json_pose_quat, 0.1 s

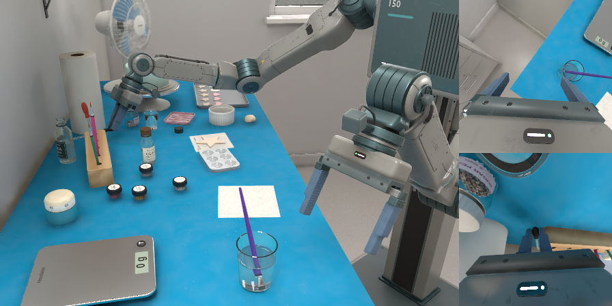R 706 -641 45, 53 -1 -85, 1 100 0, 14. L 731 240 177, 48 0 -88, 0 -100 0, 110. Camera 1172 546 542, -55 -71 -44, -79 61 0
{"right": {"position": [0.706, -0.641, 0.045], "rotation": [0.277, 0.003, 0.961, -0.003], "gripper": 0.014}, "left": {"position": [0.731, 0.240, 0.177], "rotation": [0.001, -0.969, -0.001, -0.247], "gripper": 0.110}}

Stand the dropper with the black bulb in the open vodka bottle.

{"right": {"position": [0.706, -0.644, 0.074], "gripper": 0.011}, "left": {"position": [0.732, 0.240, 0.177]}}
